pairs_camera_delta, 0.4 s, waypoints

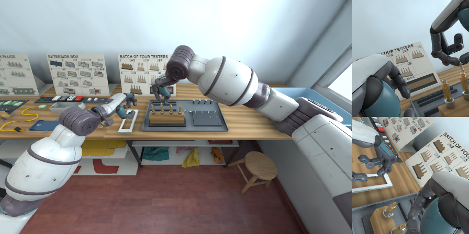R -74 -82 611, 0 70 71, -64 -55 54, 0, tips 24 48 133, 28 66 136, 9 54 84. L -218 -43 624, 39 25 88, -7 97 -24, 10, tips 24 -36 133, 26 -80 135, 9 -54 92. Base. Head 0 45. Camera 545, 0 -71 -71

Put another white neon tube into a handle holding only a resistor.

R: position x=+0 y=+2 z=+2 rotation rx=+0.1 ry=-0.1 rz=+0.1 thumb thumb_x=+1 thumb_y=+3 thumb_z=-1 index index_x=+1 index_y=-4 index_z=-2 middle middle_x=+0 middle_y=+0 middle_z=+0 | L: position x=+0 y=+0 z=+0 thumb thumb_x=+0 thumb_y=+0 thumb_z=+0 middle middle_x=-1 middle_y=+0 middle_z=+0 | base forward=+0 left=+0 turn_left=+0.0
